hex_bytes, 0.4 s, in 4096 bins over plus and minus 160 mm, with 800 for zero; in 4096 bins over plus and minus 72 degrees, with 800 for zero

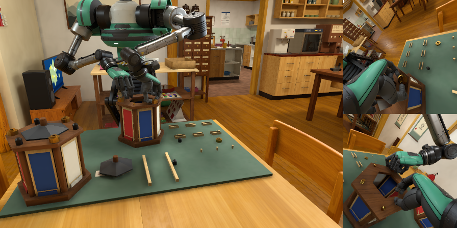R -193 255 952, 18 97 -19, 66 -26 -70, 15, tips 15 32 124, 24 62 125, 6 62 125, -10 40 66, -21 39 60. L -78 271 906, 0 100 0, -56 0 -83, 15, tips 18 -25 108, 17 -65 108, 7 -45 63, -10 -42 56, -22 -42 51. Base. Camera 468, 0 34 94, 100 0 0

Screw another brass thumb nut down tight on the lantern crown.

800800800800800800B6C8008008008008008008008008008008008008008008008018128057FF80636EC9D7F68127F37FC7BC7FF80081386380280E85080481683D800800800
